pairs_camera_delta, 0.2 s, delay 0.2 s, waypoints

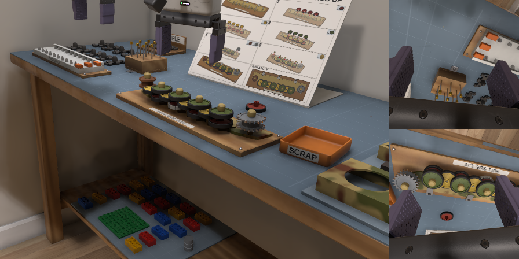R -10 -145 776, -6 92 39, -90 -22 37, 94. L -266 -297 1112, -4 93 37, -79 -25 56, 94. Base. Camera 323, 4 -93 -37

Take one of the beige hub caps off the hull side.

R: position x=+9 y=+21 z=+30 rotation rx=+2.6 ry=-21.4 rz=-8.2 | L: position x=+0 y=+0 z=+0 | base forward=+0 left=+0 turn_left=+0.0
